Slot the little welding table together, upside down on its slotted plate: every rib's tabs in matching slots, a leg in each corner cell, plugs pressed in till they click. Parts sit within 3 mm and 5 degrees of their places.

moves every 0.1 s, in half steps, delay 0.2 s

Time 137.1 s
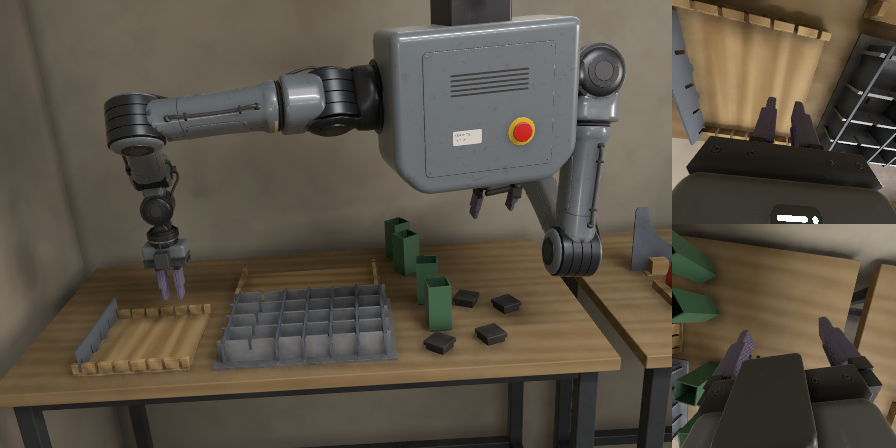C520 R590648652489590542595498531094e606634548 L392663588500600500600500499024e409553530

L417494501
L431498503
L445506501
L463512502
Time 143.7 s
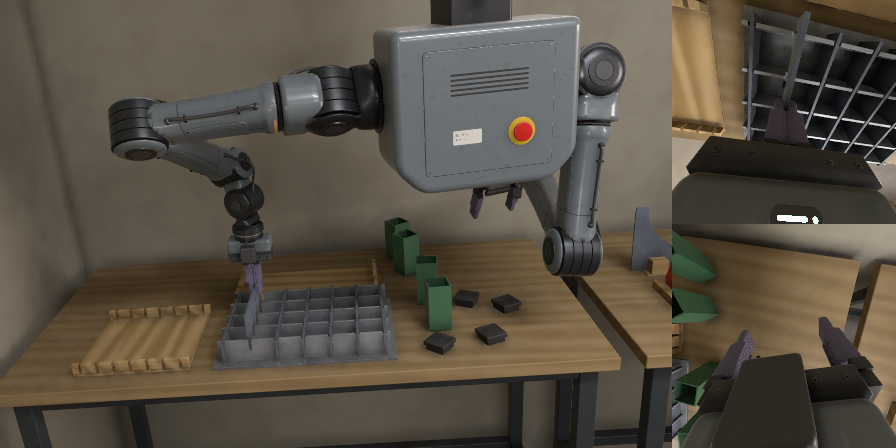C520 R590648652489590542595498531094e606634548 L442664587500600500600500499005e409555534

hold
L500506500
L500514500
L500520500
L498520502
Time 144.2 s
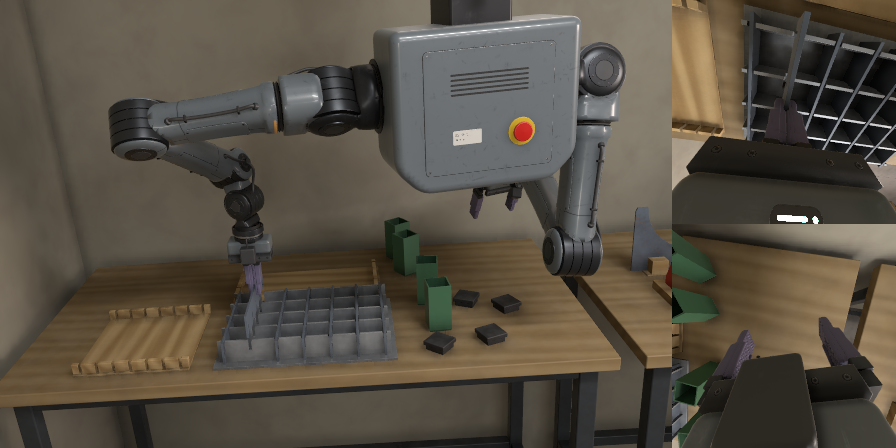C520 R590648652489590542595498531094e606634548 L442665587500600500600500499005e409556534

L498522502
L500526500
L500526498
L500522498
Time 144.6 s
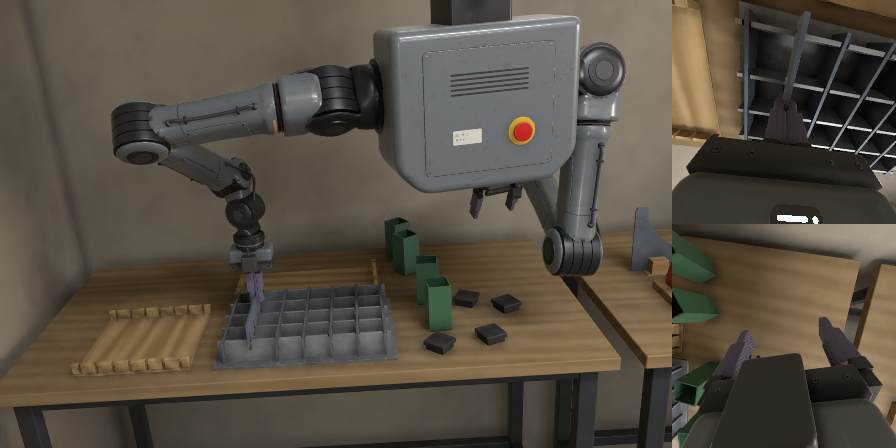C520 R590648652489590542595498531094e606634548 L442670588500600500600500499005e409558536

L498520500
L500518500
L500514500
L500510500
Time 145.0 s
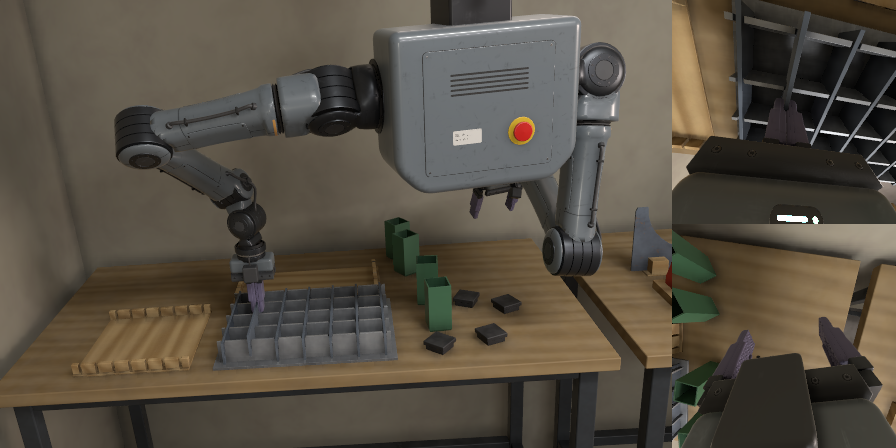C520 R590648652489590542595498531094e606634548 L442676587500600500600500498005e409561539

L500510500
L500508500
L500504500
hold
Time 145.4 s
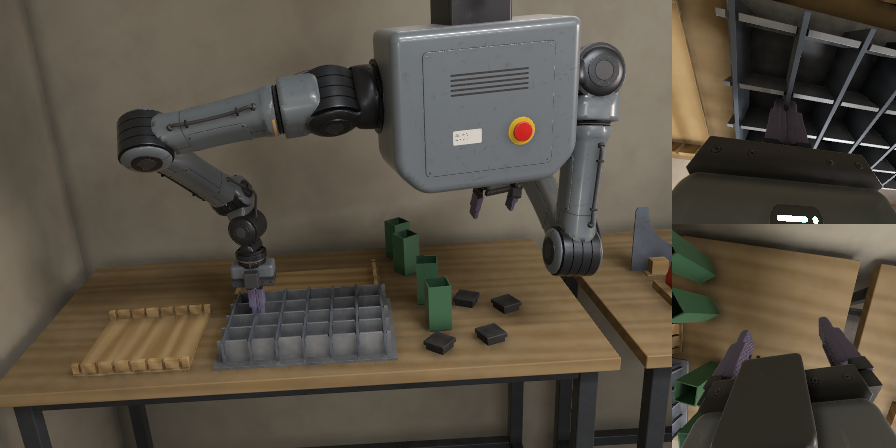C520 R590648652489590542595498531094e606634548 L442679588500600500600500498005e409562540

hold
L500498500
hold
R500500500
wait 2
